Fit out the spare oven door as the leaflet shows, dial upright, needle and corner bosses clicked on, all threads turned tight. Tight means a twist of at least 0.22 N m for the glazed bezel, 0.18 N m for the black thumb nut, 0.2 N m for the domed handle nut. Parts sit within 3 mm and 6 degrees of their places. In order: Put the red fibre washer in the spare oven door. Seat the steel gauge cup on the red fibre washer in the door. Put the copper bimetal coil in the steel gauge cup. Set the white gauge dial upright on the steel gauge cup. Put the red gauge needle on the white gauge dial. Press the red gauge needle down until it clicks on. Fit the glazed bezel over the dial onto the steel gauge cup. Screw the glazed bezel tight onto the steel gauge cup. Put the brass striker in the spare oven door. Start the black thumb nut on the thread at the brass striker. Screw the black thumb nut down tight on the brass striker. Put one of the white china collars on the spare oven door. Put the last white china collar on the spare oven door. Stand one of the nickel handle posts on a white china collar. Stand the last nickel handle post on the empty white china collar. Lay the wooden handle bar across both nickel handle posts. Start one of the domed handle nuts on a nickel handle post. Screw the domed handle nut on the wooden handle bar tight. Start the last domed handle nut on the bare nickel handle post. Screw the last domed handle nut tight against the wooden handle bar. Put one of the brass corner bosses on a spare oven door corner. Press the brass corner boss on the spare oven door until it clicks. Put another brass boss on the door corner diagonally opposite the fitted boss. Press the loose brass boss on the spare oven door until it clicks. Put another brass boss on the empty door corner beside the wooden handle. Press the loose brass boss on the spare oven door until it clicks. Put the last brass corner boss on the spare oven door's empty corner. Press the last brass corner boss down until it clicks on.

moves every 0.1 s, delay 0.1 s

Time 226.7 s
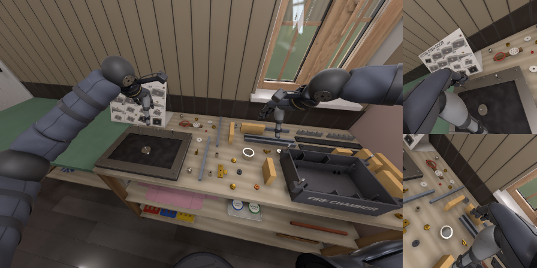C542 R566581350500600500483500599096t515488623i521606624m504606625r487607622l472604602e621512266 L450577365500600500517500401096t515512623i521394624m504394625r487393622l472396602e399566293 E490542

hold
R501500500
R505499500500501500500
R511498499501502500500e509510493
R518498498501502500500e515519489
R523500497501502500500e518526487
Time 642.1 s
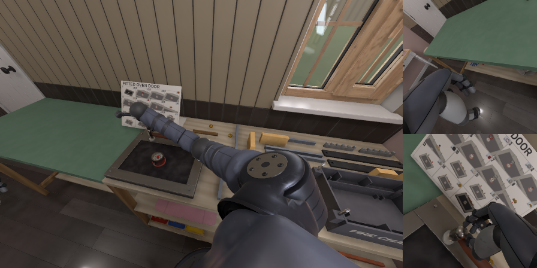C542 R432625396501600501495499600009t513540617i526568627m505561624r490541562l478539556e503601337 L335611299500600500560500420030t515476625i524431625m506431626r490460566l479461560e382574206 E449542

Rt501498501i499499499
R501499500500497500500t501505500i499498499
R496499499500482501500t501506500 L501500501
R491499498499467501500
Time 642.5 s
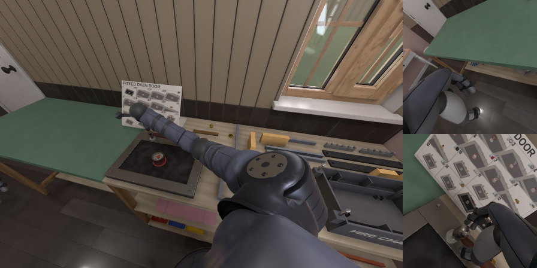C542 R432625395501600500492500600039t514518623i525573627m506571625r490541565l478539559e504602337 L335611299500600500560500420030t515476625i524431625m506431626r490460566l479461560e382574207 E449542

R492500498499461500500t500502501 L500500500
R496500498500462500500
R499500499500476501500i500499500
R500499499500491501500t500501500i500499499
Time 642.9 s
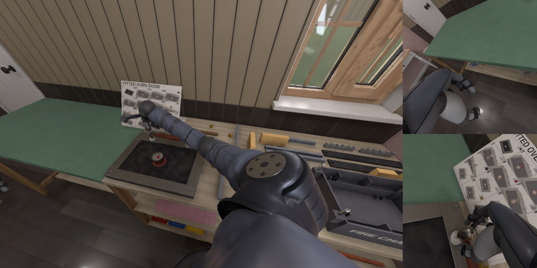C542 R429625394501600500449501586036t515521624i524572626m506571625r490541565l478539559e511602340 L335612299500600500560500420030t515476625i524431625m506431626r490460566l479461560e382574207 E449542

L499500499
Rt500501501
hold
R500500501
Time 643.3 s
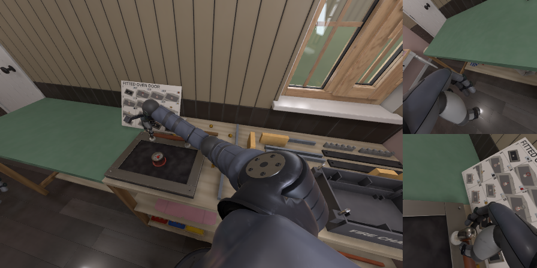C542 R429625394500600500437500578034t515522624i524571625m506571625r490541565l478539559e513602341 L335612299500600500560500420030t515476625i524431625m506431626r490460566l479461560e382574207 E449542

Rt500506500i500496500m500495500
hold
Rt500506499i500496500m500495500
Rt500505500i500496500m500495500
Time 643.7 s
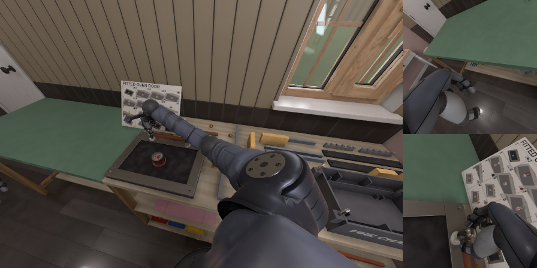C542 R429625394500600500437500578026t515526625i524568625m506567625r490541565l478539559e512602341 L335612299500600500560500420030t515476625i524431625m506431626r490460566l479461560e382574207 E449542

Rt500505500i500496500m500495500
Rt500499500i500496500m500500499
Ri500496500m500501499
Rt501515496i499495499m500492497
Rt503528490i498489496m499486495r500500497l501501498
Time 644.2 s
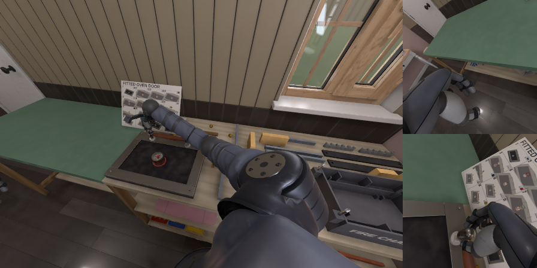C542 R428625394500600500437500578022t515528625i524564626m506566625r490541565l478539559e512602341 L335612299500600500560500420030t515476625i524431625m506431626r490460566l479461560e382574207 E449542

Rt503528490i498489496m499486495
Ri498489496r500500497l501501497
Rm500487495r500500497
R500499500500504500500l500500498
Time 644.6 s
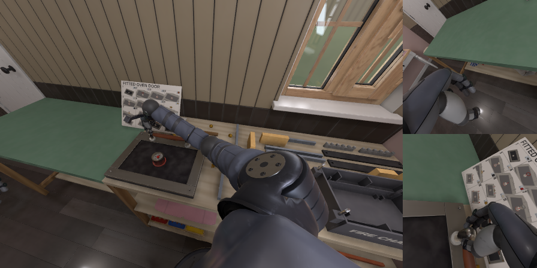C542 R428625394500600500437500578018t514530624i524563625m505564625r490541562l479540556e512602341 L335612299500600500560500420030t515476625i524431625m506431626r490460566l479461560e382574207 E449542

R500499500500512500500r500500497l500500498
R500500500500517500500t504527490i498488496m500486495l500500498
R500500500500519500500t505531487i498487495m500484493r500501497l500501498
R501500501500519500500t506534485i498486495m499482492l500501498
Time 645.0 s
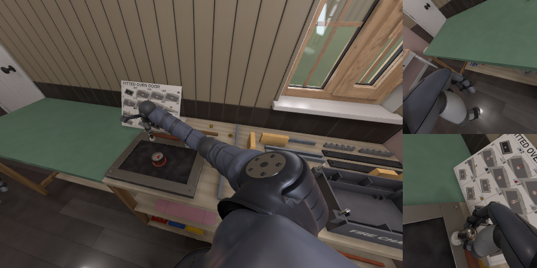C542 R428625394500600500449500586018t513530624i524563625m506564625r490541559l479540554e510602340 L335612299500600500560500420030t515476625i524431625m506431626r490460566l479461560e382574207 E449542

R501500501500519500500t505534484i498486494m499480490r500501498l500501498
R502500501500515500500r500501498
R502499501500508499500i497488495l500501499
hold
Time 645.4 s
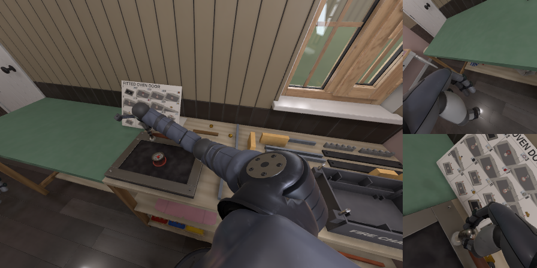C542 R428625394500600500474500597015t513532624i524560624m509565625r490542557l478541551e506602338 L335612299500600500560500420030t515476625i524431625m506431626r490460566l479461560e382574207 E449542

hold
hold
R503500501500508500500t508534485m496478490r500501499
R503500501500514500500
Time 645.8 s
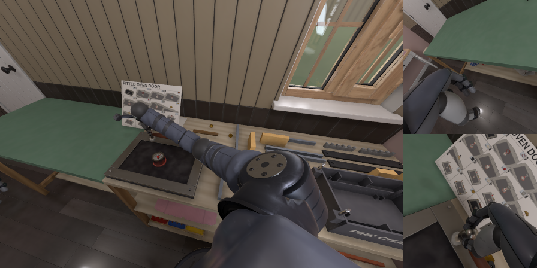C542 R428625394500600500476500597016t512532624i523560624m508565625r490542556l478542551e505602337 L335612299500600500560500420030t515476625i524431625m506431626r490460566l479461560e382574207 E449542

R503500501500511500500
R503499501500505500500
hold
hold
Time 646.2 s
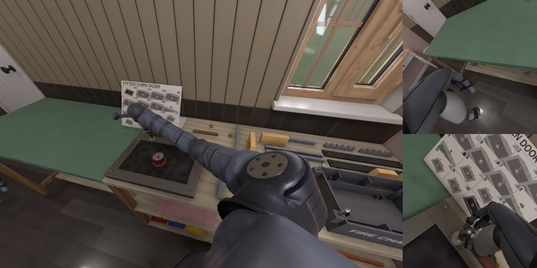C542 R428625394500600500488500599014t512533624i524561624m501563625r490543556l478542551e502602336 L335612299500600500560500420030t515476625i524431625m506431626r490460566l479461560e382574207 E449542

R503499502500508500500
R503499502500515500500
R502499502500512499500
Rt511533485i497487495m504481490
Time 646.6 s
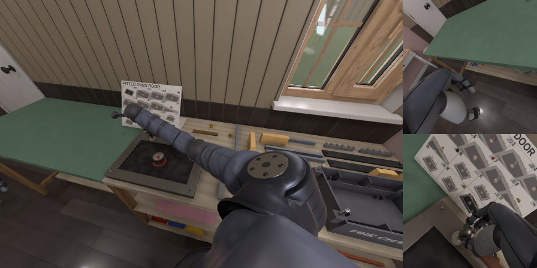C542 R428625394499600500498500600014t511533624i524561624m501563625r490543556l478542551e499601336 L335612299500600500560500420030t515476625i524431625m506431626r490460566l479461560e382574207 E449542

hold
hold
R502500501500508500500
R501500501500515500500
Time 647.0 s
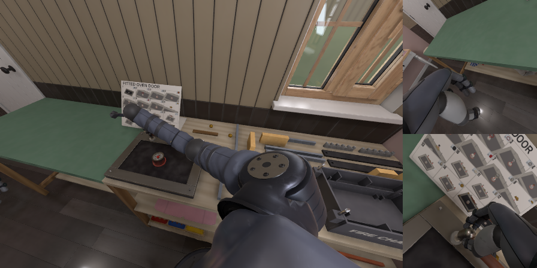C542 R428625394500600500503500600015t512532624i524562624m505563625r490543556l478542551e498600335 L335612299500600500560500420030t515476625i524431625m506431626r490460566l479461560e382574207 E449542

R501500501500512500500
hold
Rt513533484m500479489
hold
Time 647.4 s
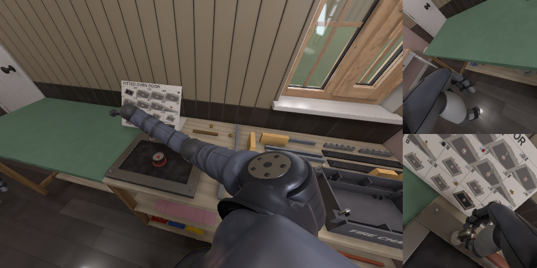C542 R428625394500600500516500599015t510533624i524562624m505564625r490543556l478542551e495599334 L335612299500600500560500420030t515476625i524431625m506431626r490460566l479461560e382574207 E449542

R502500501500502500500
R502500501500508500500t514534484
R502499501500514500500
R502499501500511499500
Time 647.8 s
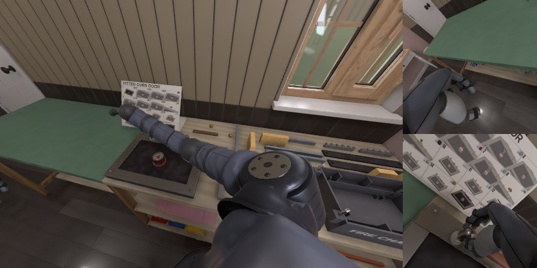C542 R428625395500600500523500597015t511532624i525562624m507564625r490543556l478542551e494598334 L335612299500600500560500420030t515476625i524431625m506431626r490460566l479461560e382574207 E449542

R501499501500505499500
Rt515534484i496485495
hold
R499500501500501501500
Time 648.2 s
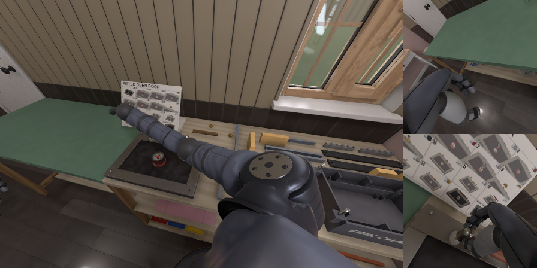C542 R428625395501600500530500595016t513531624i524563625m507563625r490543556l478542551e490597333 L335611299500600500560500420030t515476625i524431625m506431626r490460566l479461560e382574207 E449542

R498500501500506501500
R498500501500511500500
R498500501500514500500t514535483m498481490
R498500500500514500500
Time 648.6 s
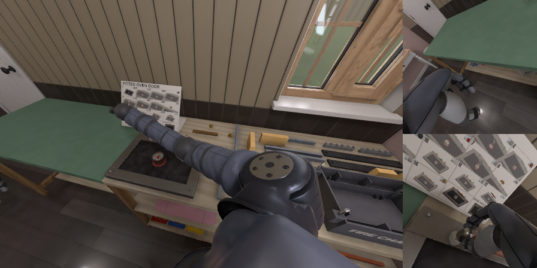C542 R428625395500600500540500592016t511531624i523563625m508563625r490543556l478542551e488595333 L335611299500600500560500420030t515476625i524431625m506431626r490460566l479461560e382574207 E449542

R499500500500509500500
Rt517536483
hold
R499500501
Rt515528489i498488496m497484492
Rt505510498i499496499m498495498
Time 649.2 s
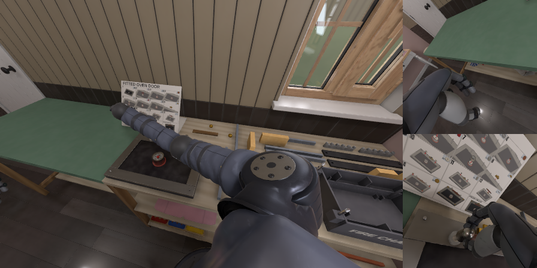C542 R429625395500600500549500587016t510531624i524562625m509563625r490543556l478542551e485592332 L335611299500600500560500420030t515476625i524431625m506431626r490460566l479461560e382574207 E449542

Rt500499500i500501500m500501500
Rt500498500i500502500m500502500
Rt501498500i500504500m501503500
Rt502497500i500505500m501504500
Rt504492500i500507500m499508500r500498504l501498502
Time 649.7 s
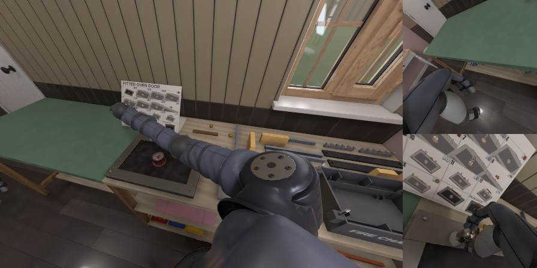C542 R429625395500600500549500587022t509528624i524565625m509565625r490543556l478542551e485592332 L335612299500600500560500420030t515476625i524431625m506431626r490460566l479461560e382574207 E449542

Rt505493500i500504500m498505500l500499503
Rt504496500r500498507l501498506
Rt502500500i500501500m498500500
R500498499r500500504l500500502
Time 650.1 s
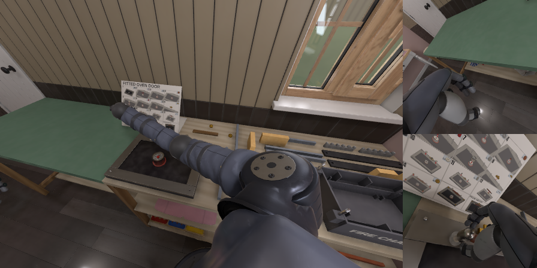C542 R428625395500600500549500587035t513521624i524571625m508572625r490541559l478540553e485592332 L335612299500600500560500420030t515476625i524431625m506431626r490460566l479461560e382574207 E449542

R500490500r500500502l500500502
R500482500r500500502
R500479500r500500502l501499502e500491506
R500482500
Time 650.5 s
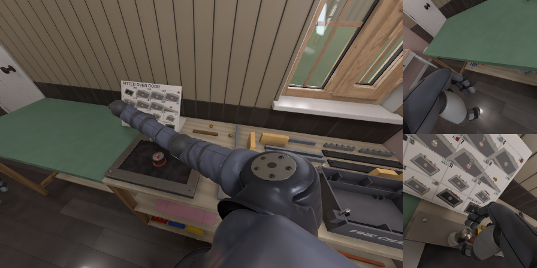C542 R428621395500600500549500587034t514522624i524571625m506572625r490540564l478539558e485591332 L335612299500600500560500420030t515476625i524431625m506431626r490460566l479461560e382574207 E449542

R500489500
hold
hold
hold
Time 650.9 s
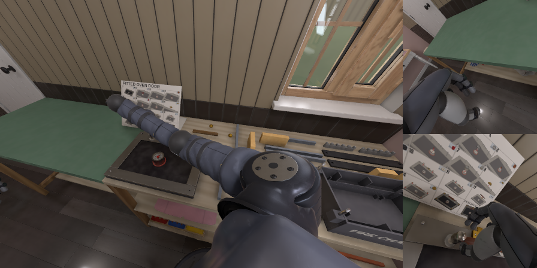C542 R428616395500600500549500587034t514522624i524571625m506572625r490541566l479539559e484588334 L335611299500600500560500420030t515476625i524431625m506431626r490460566l479461560e382574207 E449542

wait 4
Rt501499501i500502501m500499500
Rt500492502i498510503m499491496
Rt500480502i495522502m499478479
Rt500472499i495528498m500474459
Rt501475497i494522496m500483460
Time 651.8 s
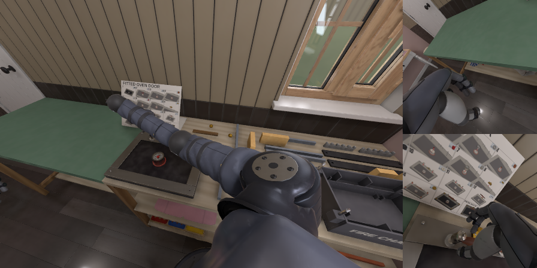C542 R428616395500600500549500587048t514508627i521589628m506554611r490541566l479539559e484588334 L335611299500600500560500420030t515476625i524431625m506431626r490460566l479461560e382574207 E449542

Rm501495477
Rm501499491
Ri499501499m500500495
Rt500499500m500500496
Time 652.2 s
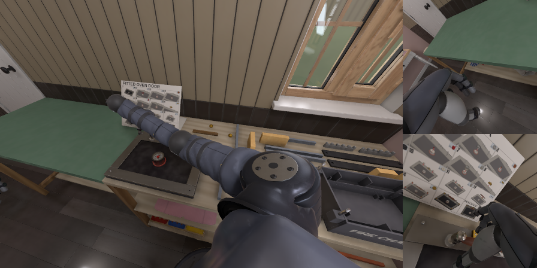C542 R428616395500600500549500587071t515488623i516605624m506543578r490541566l479539559e484588334 L335611299500600500560500420030t515476625i524431625m506431626r490460566l479461560e382574207 E449542

R503495501t499512501i499493501
R508487504500501500500t500514501i500485500
R520482509500502500500t500514501i500483495
R534482514500503500500i500485489
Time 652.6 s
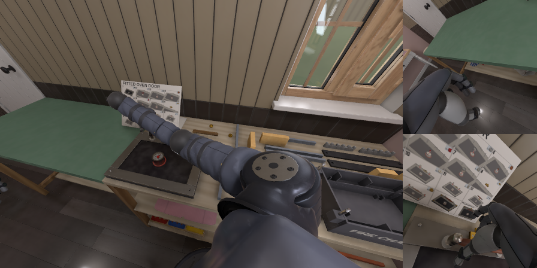C542 R430614395500600500550500587059t515496624i515597625m506543575r490541566l479539559e485588334 L335611299500600500560500420030t515476625i524431625m506431626r490460566l479461560e382574207 E449542

R543486518500504500500i501487484
R547490520500505500500t500500497i501489489
R549494520500506500500t500504493i500497494
R549495521500506500500t501510486i500498499
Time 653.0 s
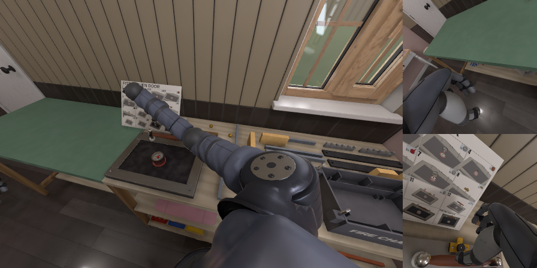C542 R447608402500600500555500584040t515504624i516576609m506543575r490541566l479539559e496590340 L335611299500600500560500420030t515476625i524431625m506431626r490460566l479461560e382574207 E449542

R549497521500506500500t500511484i500498500
R550498521500506500500t500510488e533501512
R550499521500506500500t499501501i501495499m500500499
R550500521500506500500t500511500i502487495m500500497r500500498l500501498
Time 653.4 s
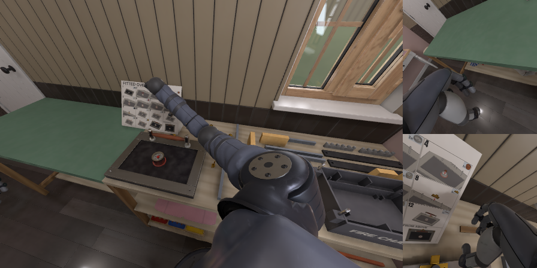C542 R471607412500600500563500578025t516518608i516573608m506543575r490541566l479539559e510593345 L335612299500600500560500420030t515476625i524431625m506431626r490460566l479461560e382574207 E449542

R549503520500506500500t500503497i500497499m500500499r500499500l500501500
R548505520500506499500t502512493i501494498m500500498r500500498l500500499
R548509520500506499500t502515492i501491496m500500497r500500497l500500498
R548513520500506500500t500496500i499507502m500500502r500500501l500500501
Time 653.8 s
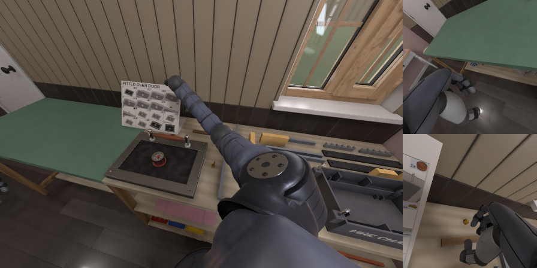C542 R489608420500600500569500573015t516524606i518566606m506543573r490540565l479539558e523593348 L335612299500600500560500420030t515476625i524431625m506431626r490460566l479461560e382574207 E449542

R546519519500506500500m500500502
R543525518500506500500r500500502
R537532515500506500500m500500501r500500501
R530539513501505500500
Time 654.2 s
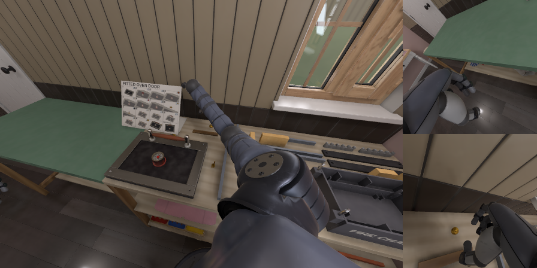C542 R509616428500600500575501566021t516522606i517572607m506543573r490540566l479539559e533595348 L335612299500600500560500420030t515476625i524431625m506431626r490460566l479461560e382574207 E449542

R522543509501504499500e510509495
R514542505500504499500e505508495
R507536503500503500500
R502529501
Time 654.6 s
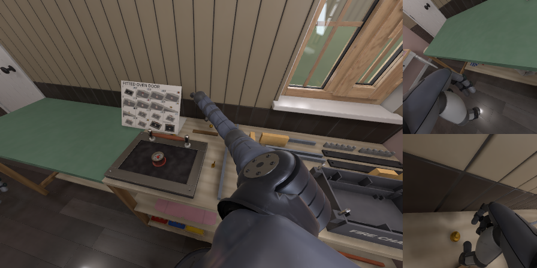C542 R519635432500600499580500561022t516521606i517573608m506543574r490540566l479539559e537598346 L335611299500600500560500420030t515476625i524431625m506431626r490460566l479461560e382574207 E449542

R501518500
R500507499
hold
hold
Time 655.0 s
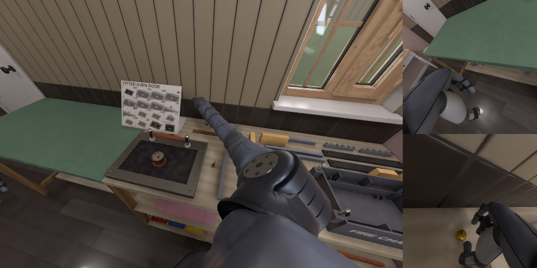C542 R520642433500600500580500560022t516521606i517573608m506543574r490540566l479539559e537600345 L335611299500600500560500420030t515476625i524431625m506431626r490460566l479461560e382574207 E449542

hold
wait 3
R499509501
R499518502
R500522502
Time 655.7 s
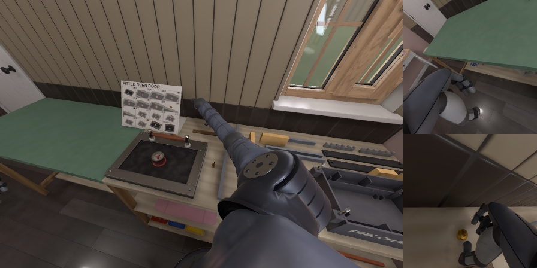C542 R520643433500600500580500560022t516521606i517573608m506543574r490540566l479539559e536600345 L335611299500600500560500420030t515476625i524431625m506431626r490460566l479461560e382574207 E449542

R501519501
R500511499
hold
hold
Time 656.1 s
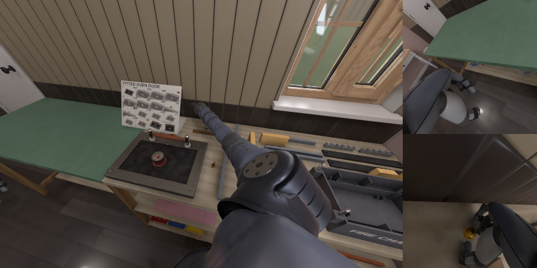C542 R520651433500600500580500560022t516520606i517573607m506543574r490540566l479539559e534601344 L335611299500600500560500420030t515476625i524431625m506431626r490460566l479461560e382574207 E449542

R500501500
Rt501504500i500496500
Rt501505500
Ri501495500
Ri500496500
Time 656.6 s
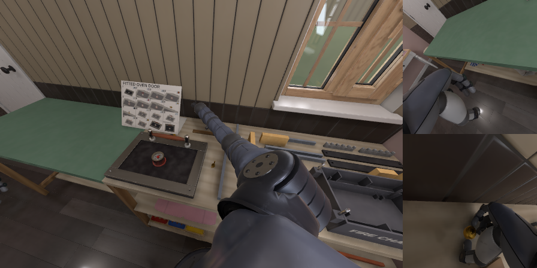C542 R520651433500600500580500560017t517524606i517570607m506543574r490540566l479539559e534601344 L335611299500600500560500420030t515476625i524431625m506431626r490460566l479461560e382574207 E449542

Rt500502501i500496501
Rt500502500i500496501
Rt500503500i500496501
Rt500503500i500495500
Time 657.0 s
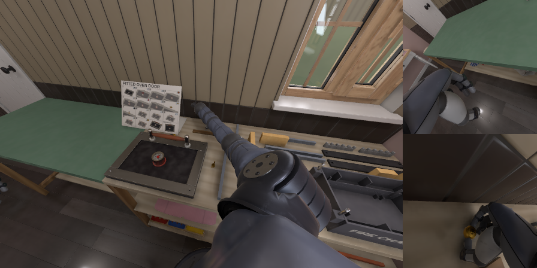C542 R520651433500600500580500560012t517527606i517566608m506543574r490540566l479539559e534601344 L335611299500600500560500420030t515476625i524431625m506431626r490460566l479461560e382574207 E449542

Rt500500499i500499499
R500501500t500502498i500497498m500500498r500501498l500500498
Rt501504498i501496498m500500497r500500497l501500497
Rm500500497
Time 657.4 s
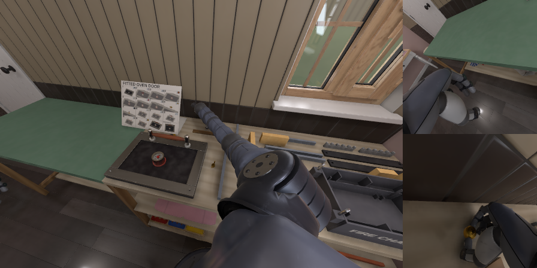C542 R520651433500600500580500560011t517528606i518564607m506543573r490540565l478539558e534601344 L335611299500600500560500420030t515476625i524431625m506431626r490460566l479461560e382574207 E449542

R500498500t500504499i501495499m500500497r500500497l501501498
R499488500t500504499i501494499m500500497r500500497l500500498
R497476498500498500500m500500497l500500498
R489466492500494500500i501494498m500500497r500500497l500500498
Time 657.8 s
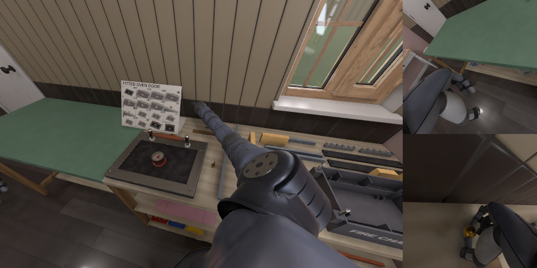C542 R519648433500600500580500560010t518529606i518564608m506543569r491540561l479540555e535601344 L335612299500600500560500420030t515476625i524431625m506431626r490460566l479461560e382574207 E449542

R481461485500491500500
R471464478500489500500t500504498m500500497r500501497l500501498
R464472473500488500500
R459480470499487500500e498506495
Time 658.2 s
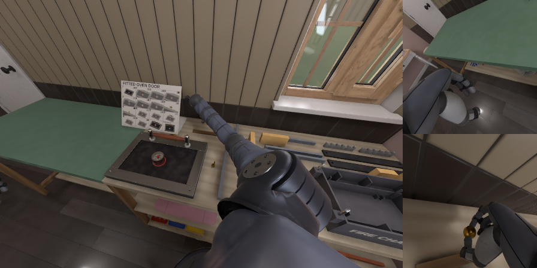C542 R510633426500600500571500571010t518529606i518564608m506543565r491541558l479541553e538602343 L335611299500600500560500420030t515476625i524431625m506431626r490460566l479461560e382574207 E449542

R457484469499486500500i501494497m500501498r499501498l500501498e495506496
R456488468500485500500e492507495
R456491467500484500500e490508494
R456493467499484500500m500501499r500502499e488507495
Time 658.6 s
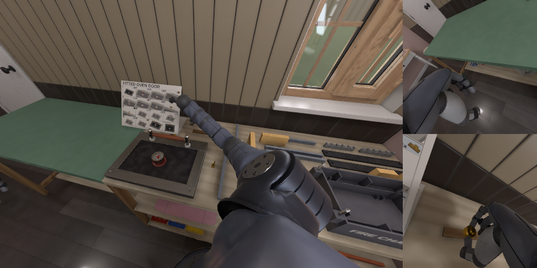C542 R491626413500600501554499584010t518529606i518564608m506544563r490542556l478542551e536605341 L335612299500600500560500420030t515476625i524431625m506431626r490460566l479461560e382574207 E449542

R456495467499484500500e486507495
R456496467499483501500e485506495
R456497467499483501500e484505494
R456498467500483500500
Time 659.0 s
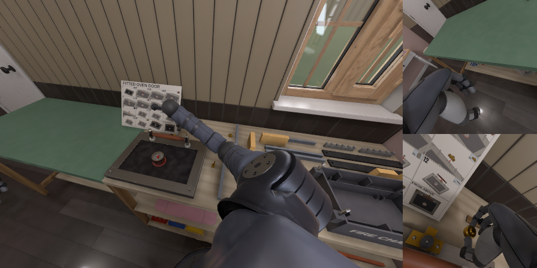C542 R472624398500600500532500595011t518529606i518564608m506545563r490543555l478542551e530608339 L335612299500600500560500420030t515476625i524431625m506431626r490460566l479461560e382574207 E449542

R455498467500482500500
R455499467500482500500
R456500468500482501500
R456500468499483501500
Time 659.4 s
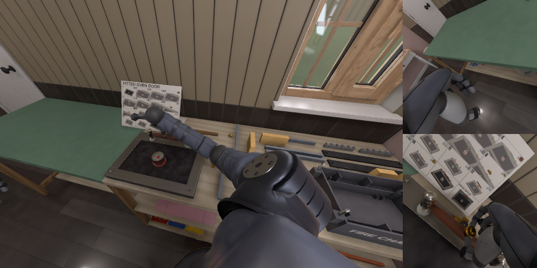C542 R455624386501600500509500600011t518529606i518564608m506545563r490543555l478542551e522610336 L335612299500600500560500420030t515476625i524431625m506431626r490460566l479461560e382574207 E449542

R456500467499483500500
R456501467500483500500e478499494
R456502467500483501500e478498494
R457503467500484501500
